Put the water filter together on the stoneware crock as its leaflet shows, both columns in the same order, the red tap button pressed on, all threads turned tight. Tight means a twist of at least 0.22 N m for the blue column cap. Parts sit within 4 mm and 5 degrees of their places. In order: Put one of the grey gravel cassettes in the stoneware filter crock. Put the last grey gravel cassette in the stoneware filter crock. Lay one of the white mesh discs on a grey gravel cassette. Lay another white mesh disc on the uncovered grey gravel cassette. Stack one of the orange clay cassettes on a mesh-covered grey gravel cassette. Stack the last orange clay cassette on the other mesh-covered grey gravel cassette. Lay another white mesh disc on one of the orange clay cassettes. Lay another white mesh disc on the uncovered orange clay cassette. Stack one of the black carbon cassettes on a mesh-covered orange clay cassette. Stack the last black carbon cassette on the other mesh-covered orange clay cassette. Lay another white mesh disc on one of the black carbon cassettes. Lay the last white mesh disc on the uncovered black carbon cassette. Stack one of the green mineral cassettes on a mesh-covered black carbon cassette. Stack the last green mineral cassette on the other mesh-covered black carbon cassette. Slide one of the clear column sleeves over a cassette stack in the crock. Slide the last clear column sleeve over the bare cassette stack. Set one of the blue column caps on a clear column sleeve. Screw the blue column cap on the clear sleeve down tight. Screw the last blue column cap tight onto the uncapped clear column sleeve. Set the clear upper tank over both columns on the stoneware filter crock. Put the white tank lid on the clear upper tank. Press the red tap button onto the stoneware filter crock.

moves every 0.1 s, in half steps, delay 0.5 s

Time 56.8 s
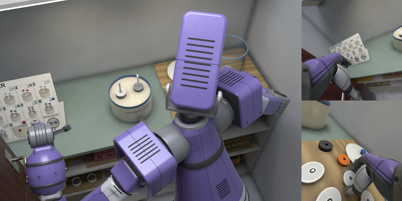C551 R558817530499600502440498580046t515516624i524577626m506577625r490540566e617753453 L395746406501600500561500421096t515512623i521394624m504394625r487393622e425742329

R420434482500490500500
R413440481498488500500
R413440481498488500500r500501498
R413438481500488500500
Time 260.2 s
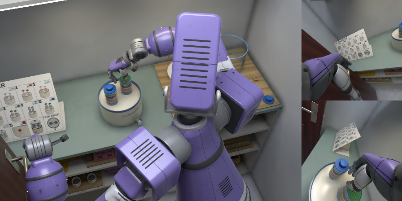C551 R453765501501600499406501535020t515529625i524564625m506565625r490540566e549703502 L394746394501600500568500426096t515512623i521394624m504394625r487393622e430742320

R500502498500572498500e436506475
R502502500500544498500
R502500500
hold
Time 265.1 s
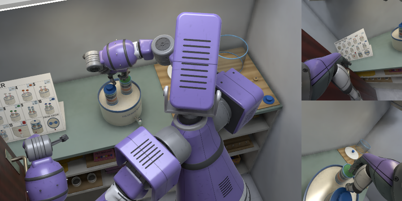C551 R452765501500600500568500573033t515523624i523571625m506571625r490540566e508701484 L394746394501600501568500426096t515512623i521394624m504394625r487393622e430742320

Rt500501500i500498500m500499500r500500499
Rt500502500i500497500m500497500r500500501
Rt501509498i499493499m500493499r500500499
Rt500499500i500498500m500499500r500500501
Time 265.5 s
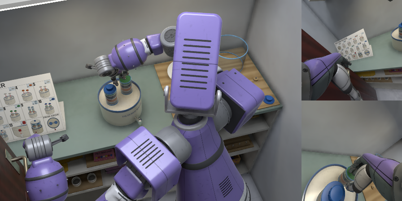C551 R453765501500600500541500591024t515527624i524566626m506567625r490540566e514698488 L394746394501600501568500426096t515512623i521394624m504394625r487393622e430742320

Rt500502500i500498500m500499500
Rt501512496i499493498m499494498r500500498
Rt500499501i501500500m500499500r500501500
Rt500501500i500499500m500499500r500500499
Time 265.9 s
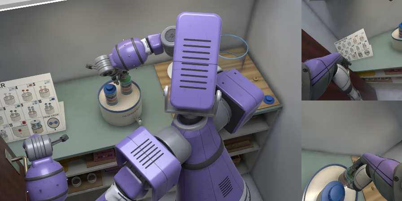C551 R453765501500600500541500591013t515533624i523561625m506561625r490540566e514698488 L394746394501600500568500426096t515512623i521394624m504394625r487393622e430742320

Rt499492503i501505502m500503502r500500501
R500500500500508500500i500503501
R500500500500524500500
R498500500500536500500
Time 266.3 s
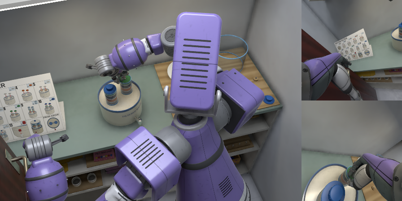C551 R453765501500600500541500591000t516541622i523555624m506557624r490540565e514698488 L394746394501600500568500426096t515512623i521394624m504394625r487393622e430742320

R500498500500544500500
R500500498502544500500
R500500500502540500500
R500500500500528500500
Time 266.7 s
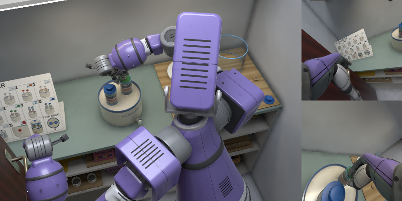C551 R453765501500600500545500589011t515534624i524560626m506560626r490540566e514698488 L394746394501600500568500426096t515512623i521394624m504394625r487393622e430742320

R500500500500514500500
hold
hold
R500488500 L504502516
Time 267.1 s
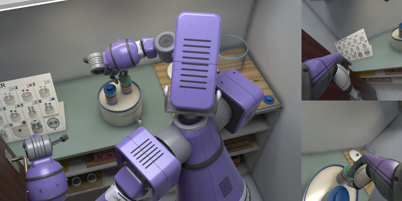C551 R453765501500600500573500568012t515533625i523561626m506560626r490540566e507702483 L394746394501600500568500426096t515512623i521394624m504394625r487393622e430742320

R500474500 L511504537502502498500
R500458502e504470499 L520508568503506495500
R500452502e502460498 L528512595505508493500e465496555
R500454500e501460496 L532512611507510493500e465514582
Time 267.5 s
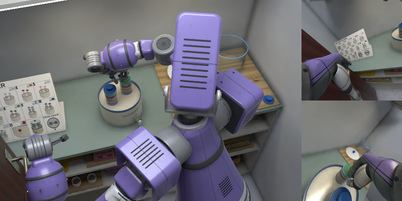C551 R453765501500600500577500563012t515533625i523561626m506560626r490540566e506703482 L394746394501600500568500426096t515512623i521394624m504394625r487393622e430742320

R500468500500498500500t500498500i500502500m500502500e501472496 L535516618509510493500e474528601
R500482500500490500500t500492500i500507500m500508500e506480501 L535520620509510493500
R500494500500478500500t500487500i500512500m500513500 L534528623509510491500
R500500502500458500500t500488500i500512500m500512500 L531538617508510489500
